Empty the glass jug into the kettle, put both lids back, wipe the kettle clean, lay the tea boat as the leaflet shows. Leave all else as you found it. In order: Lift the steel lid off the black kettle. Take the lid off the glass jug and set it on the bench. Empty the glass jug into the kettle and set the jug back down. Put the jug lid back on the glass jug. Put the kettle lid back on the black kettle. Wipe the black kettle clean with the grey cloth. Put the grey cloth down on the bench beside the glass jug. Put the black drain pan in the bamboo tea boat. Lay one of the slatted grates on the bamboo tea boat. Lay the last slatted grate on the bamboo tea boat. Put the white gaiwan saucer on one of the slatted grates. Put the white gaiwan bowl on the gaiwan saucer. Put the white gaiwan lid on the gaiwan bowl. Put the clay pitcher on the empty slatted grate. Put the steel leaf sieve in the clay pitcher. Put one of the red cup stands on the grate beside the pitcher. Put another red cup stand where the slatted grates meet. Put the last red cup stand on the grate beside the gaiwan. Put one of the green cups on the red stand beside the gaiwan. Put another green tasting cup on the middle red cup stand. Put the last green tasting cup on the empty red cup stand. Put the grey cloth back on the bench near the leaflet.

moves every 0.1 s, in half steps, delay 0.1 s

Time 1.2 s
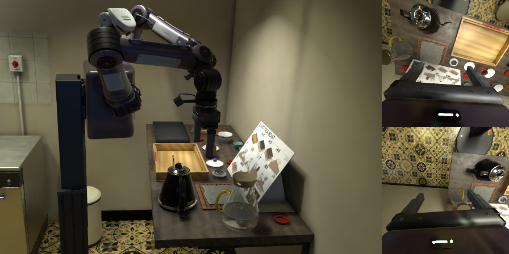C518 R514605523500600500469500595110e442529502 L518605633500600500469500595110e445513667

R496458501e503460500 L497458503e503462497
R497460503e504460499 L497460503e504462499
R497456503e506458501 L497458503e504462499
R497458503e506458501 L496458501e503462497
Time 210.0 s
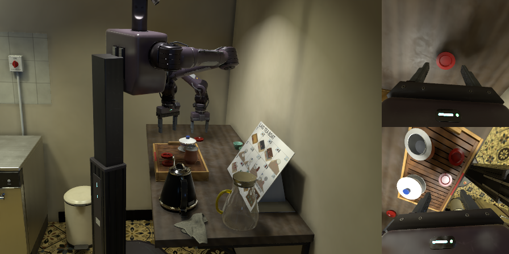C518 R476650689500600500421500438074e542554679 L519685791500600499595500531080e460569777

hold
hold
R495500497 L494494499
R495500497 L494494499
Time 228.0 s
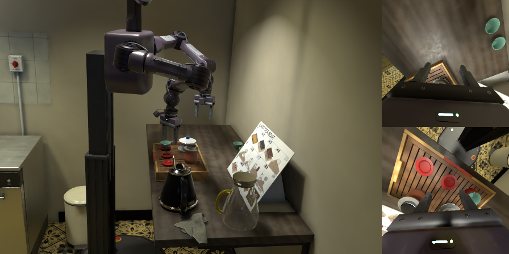C518 R479663686500600500430500572069e508568625 L524649751500600500590500457074e479547803

B497509445
B498508453
B498506461
B498504470
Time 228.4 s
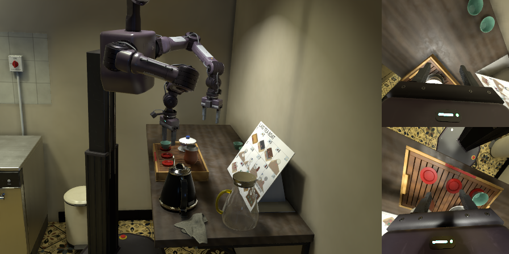C518 R478663680500600500443500582069e496568615 L533649737500600500582500443074e498547795

B499503479
B500502489
hold
hold
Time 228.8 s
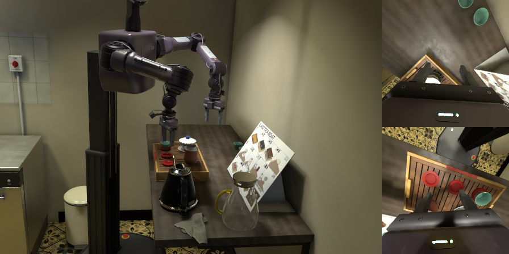C518 R478663678500600500447500585069e490568611 L535649732500600500579500438074e505547791

hold
hold
hold
L543522509511498491503
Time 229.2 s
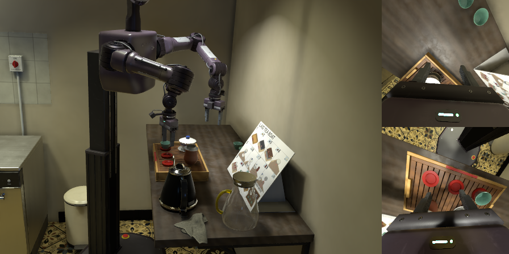C518 R478663678500600500447500585069e490568611 L535650732500600500579500438074e505547791

L592546521523494484500
L611556524527492483500e561526426
L610554522526492482500e555534425
L607552525526494482500
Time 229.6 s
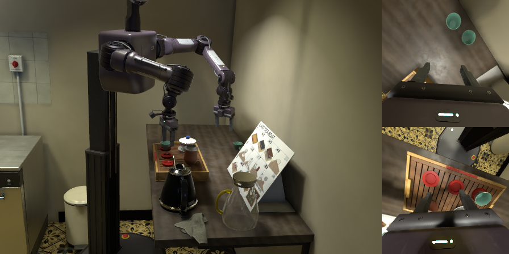C518 R478663678500600500447500585069e490568611 L554660737510598516581501442077e514550781

L605550526528494480500
L604550524527494479500
L597544522525494480500e523562410
L560526514516496487500e511548440
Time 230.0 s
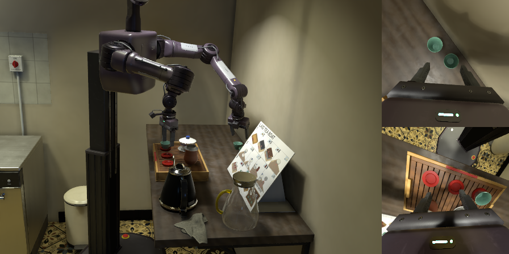C518 R478663678500600500447500585069e490568611 L578671742522591535584501446077e523559762

L518508503e503520475
Le501506494
hold
L496502501
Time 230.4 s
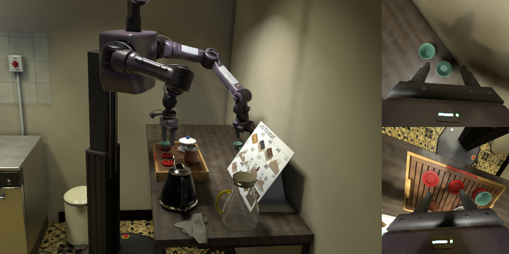C518 R478663678500600500447500585069e490568612 L583674743524589539585500447077e524565755

L497530500502500499500
L497560500
L497566500
L497558500
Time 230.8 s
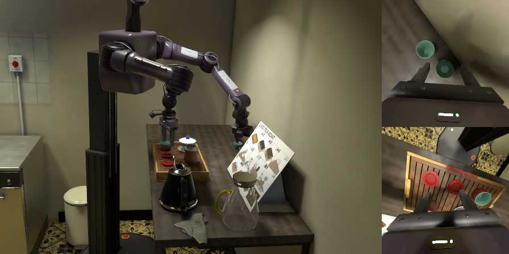C518 R478663678500600500447500585069e490568611 L583683744525588540585500447077e524570752

L496544501
L496528501500500497470
L497512500
hold
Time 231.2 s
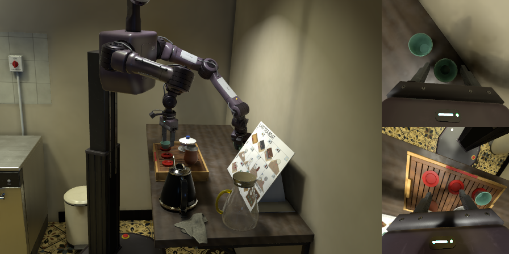C518 R478663678500600500447500585069e490568611 L583692744525588540585500447077e522577747

hold
hold
hold
hold
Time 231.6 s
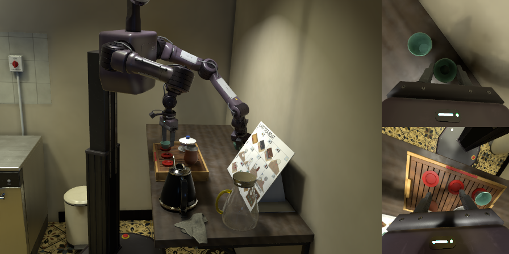C518 R478663678500600500447500585069e490568611 L583692744526588540585499447053e522578747

hold
R501496492 L496496498500500500493
R516486453 L496490498
R534474411 L493482495
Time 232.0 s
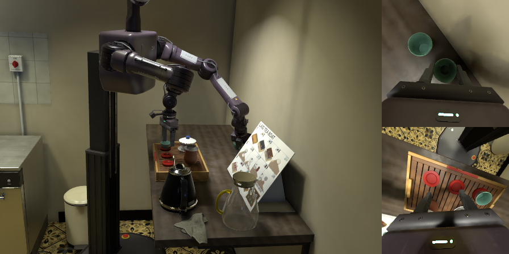C518 R478662677500600500447500585069e490568611 L583692744525588540585499447053e522578747

R540466391 L475458482498494501500
R539464389e449450395 L454436468497486500500
R538462390e442446405 L435432457497480500500
R535462393 L424440453497476503500
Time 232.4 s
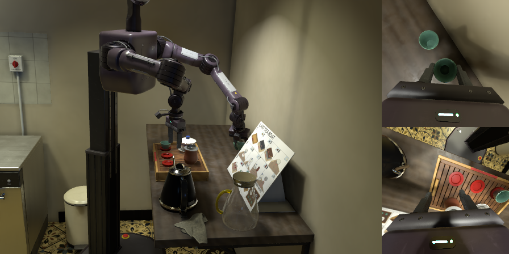C518 R488655653500600500447500585069e481559589 L577682739523589540588498453053e523572752

R533458394 L419448450497474503500e505480496
R532456393 L417452448497472503500e507476484
R528454391 L415456445497472503500e512466470
R520450391 L411460446497472503500e515458457
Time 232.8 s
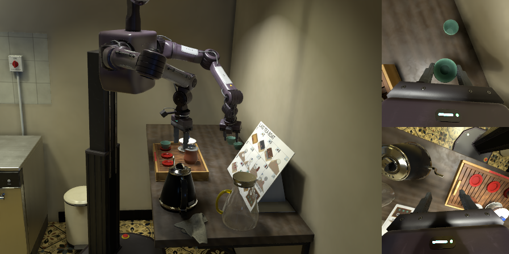C518 R495646629500600500447500585069e465549571 L560671728514590541596498471053e524566753

R512444393498500501500e423466459 L409464447500472503500e512456452
R504444402e432460473 L406468450500472503500e507460448
R501464443e460470486 L404474451500472503500e505462442
R499486486e493492498 L404478454500474503500e502462439
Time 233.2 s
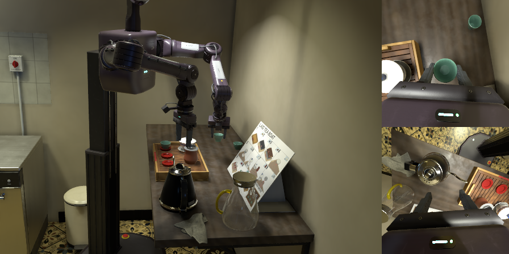C518 R498634607500600500447500585069e447541561 L540663716505591542600499491053e526556745

R500498503 L404484454500474503500e500462436
L404488454500472503500e497474438
L401492454501472502500e494484438
L400496455501474502500e493502447
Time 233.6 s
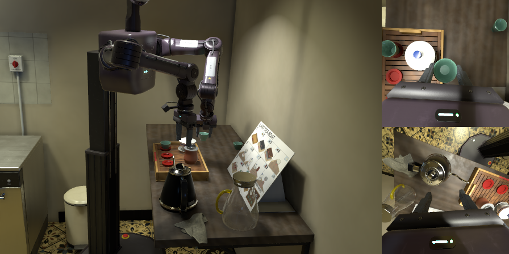C518 R498634607500600500447500585069e446541561 L519660705495591542599500512053e527548732

L398502456503474503500e493512449
L399506458503474503500e491514448
L401508459503476500500e490524449
L402512461503476500500e489540455
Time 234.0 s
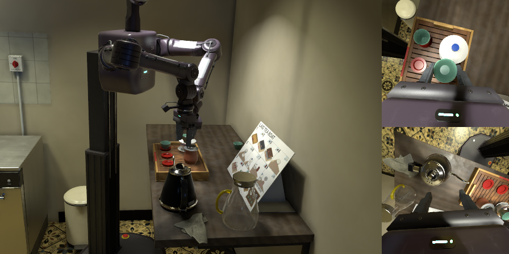C518 R498634607500600500447500585069e446541561 L497661695486590542595500531053e525550720

L404520464503478503500e487550462
L415528468503480503500e484548464
L444544478501486502500
L475556492500494500500
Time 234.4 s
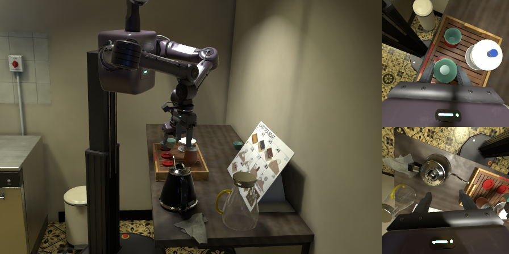C518 R498634607500600500447500585069e446541561 L478666687479588542589500545053e521559711

L493540501
hold
hold
hold
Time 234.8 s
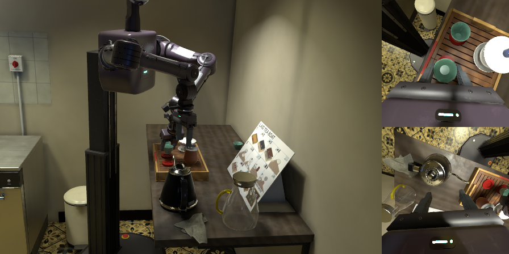C518 R498634607500600500447500585069e446540561 L477673687478588541588500547053e519566708

hold
L498500501
R500498503
hold
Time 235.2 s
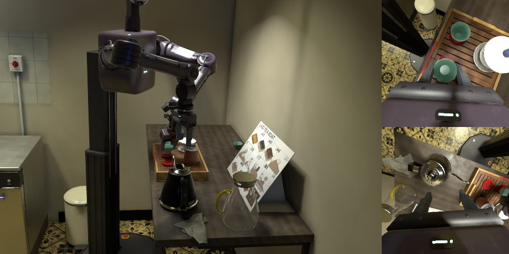C518 R498634607500600500447500585069e446540561 L477673687478588541588500547053e519566708

R500498503
R500498503
hold
hold
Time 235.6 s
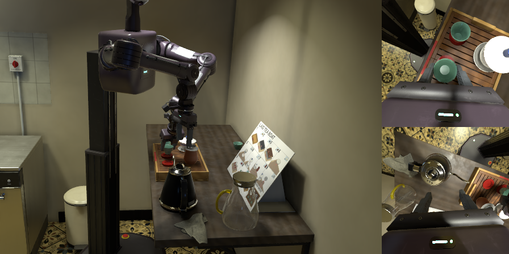C518 R498634607500600500447500585069e446540561 L477673687478588541588500547053e519566708

L494504515
L489512524502498499500
L489520522
L494522512
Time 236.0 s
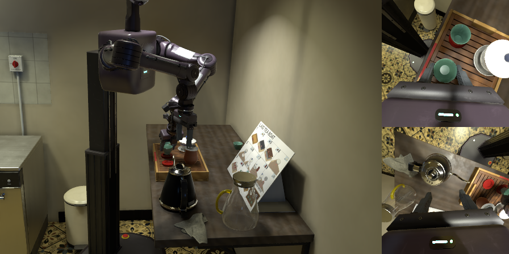C518 R498634607500600500447500585069e446540561 L475675690478588542588499547053e520567709

L498518504
L498510501500500500516
hold
hold
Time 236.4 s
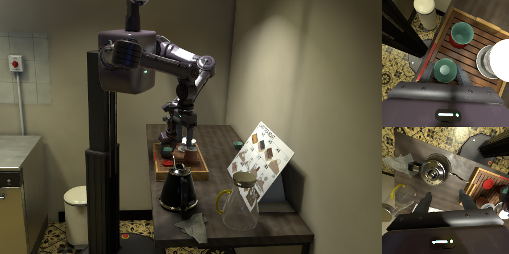C518 R498634607500600500447500585069e446540561 L475679690478588542588499547053e519570709

hold
hold
hold
L500496503
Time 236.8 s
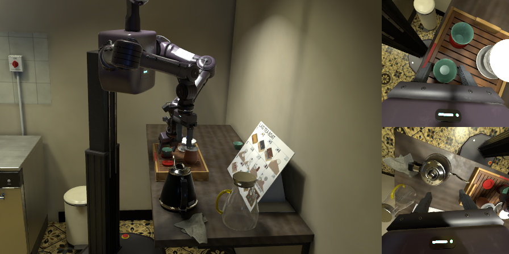C518 R498634607500600500447500585069e446540561 L475679690478588542588499547069e519570709

L498474501
L500450503497500500507e512462508
L516432510497498500500
L538426521497496497500
